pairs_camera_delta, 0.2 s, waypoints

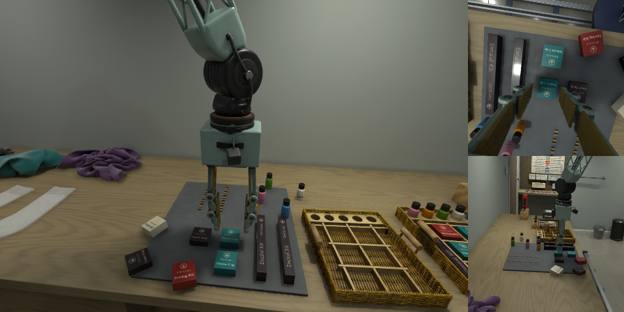R -5 156 569, -1 92 40, -100 -4 8, 60. Base. Camera 442, 2 -92 -39

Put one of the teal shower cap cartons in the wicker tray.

position x=-2 y=+5 z=+1 rotation rx=-0.7 ry=-0.5 rz=+0.7 grip=-1 | base forward=+0 left=+0 turn_left=+0.0
